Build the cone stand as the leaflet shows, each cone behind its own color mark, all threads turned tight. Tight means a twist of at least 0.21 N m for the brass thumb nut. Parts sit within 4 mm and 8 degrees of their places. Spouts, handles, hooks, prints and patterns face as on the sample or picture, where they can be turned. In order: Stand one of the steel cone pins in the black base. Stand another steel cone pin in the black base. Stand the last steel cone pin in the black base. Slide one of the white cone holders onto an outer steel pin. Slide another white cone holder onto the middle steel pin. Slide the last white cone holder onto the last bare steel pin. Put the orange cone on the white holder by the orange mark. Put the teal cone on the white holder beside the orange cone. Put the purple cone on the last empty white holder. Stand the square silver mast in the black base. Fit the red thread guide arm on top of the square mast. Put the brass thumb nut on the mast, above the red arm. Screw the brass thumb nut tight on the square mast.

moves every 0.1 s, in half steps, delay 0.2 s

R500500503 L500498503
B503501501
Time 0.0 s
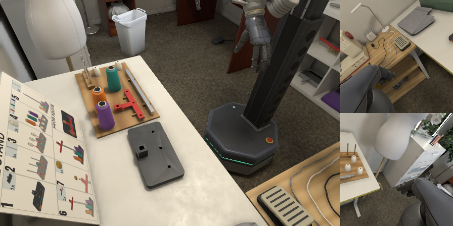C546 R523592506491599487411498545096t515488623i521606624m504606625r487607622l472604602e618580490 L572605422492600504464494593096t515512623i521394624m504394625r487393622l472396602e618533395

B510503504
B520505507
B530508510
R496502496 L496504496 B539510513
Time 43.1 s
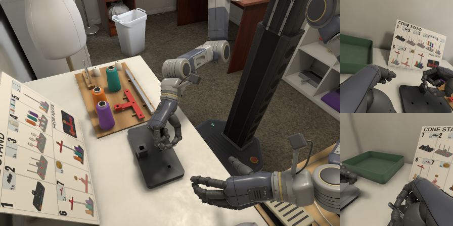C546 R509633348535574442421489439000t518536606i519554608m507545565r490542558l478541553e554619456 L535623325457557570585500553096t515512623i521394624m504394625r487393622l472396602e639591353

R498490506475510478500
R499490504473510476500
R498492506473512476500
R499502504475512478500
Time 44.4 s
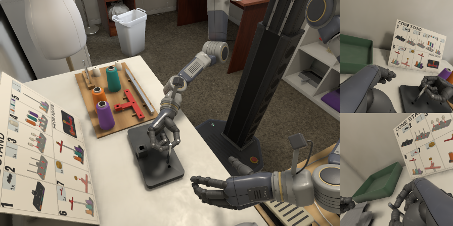C546 R508637348541530414410498456000t518536606i519554608m507545565r490542558l478541553e556626467 L535623325457557570585500553096t515512623i521394624m504394625r487393622l472396602e639591353

R503504500491500489500
R500510503492500491500
R500508503
R502506504499500499500
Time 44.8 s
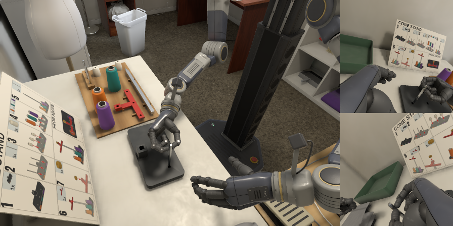C546 R509637347542525413410501456000t518536606i519554608m507545565r490542558l478541553e555626468 L535623325457557570585500553096t515512623i521394624m504394625r487393622l472396602e639591353

hold
hold
hold
hold
R500500500
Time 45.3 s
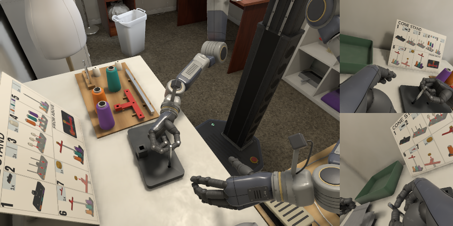C546 R509639347543523413410502456000t518536606i519554608m507545565r490542558l478541553e555627468 L535623325457557570585500553096t515512623i521394624m504394625r487393622l472396602e639591353

R500502497
hold
hold
hold
R502504504
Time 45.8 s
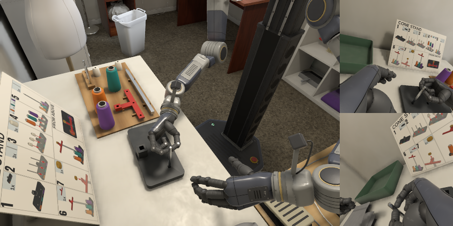C546 R509639347543523413410502456000t518536606i519554608m507545565r490542558l478541553e554626468 L535623325457557570585500553096t515512623i521394624m504394625r487393622l472396602e639591353

R500508503
R500506503
hold
Ri501495497
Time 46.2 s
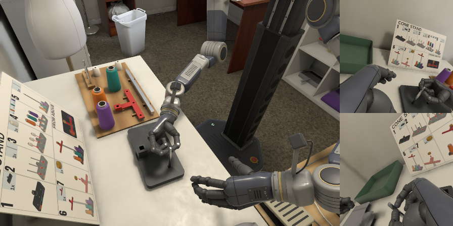C546 R508640347543522412410502456000t518536606i519554608m507545565r490542558l478541553e554626468 L535623325457557570585500553096t515512623i521394624m504394625r487393622l472396602e639591353

Rt501505498m500500499r500501499l500501499
R500502503t501507497i501493496
R500506506t501511494i502490493
R502512507t501514493i502488492m500500499r500500499
Rl500500499
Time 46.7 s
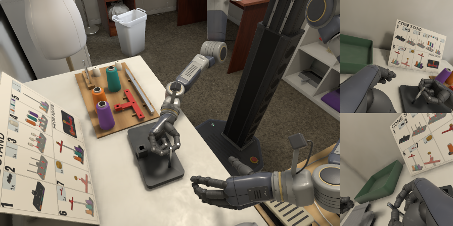C546 R509641347543523413410502456000t519536607i519554608m507545564r490543557l478542552e554626468 L535623325457557570585500553096t515512623i521394624m504394625r487393622l472396602e639591353

Rt501514492
Ri502487492m500500499
Rr500501499
R500506503
R500510503
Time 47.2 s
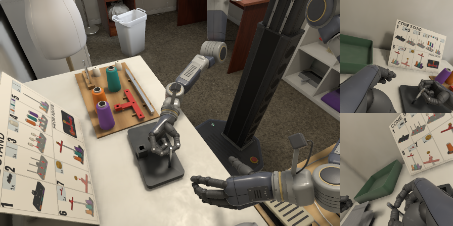C546 R509642347543522412410501456000t519536607i520554608m507545563r490543557l478542551e554626468 L535623325457557570585500553096t515512623i521394624m504394625r487393622l472396602e639591353

R499514504
R499518504
R500522506
hold
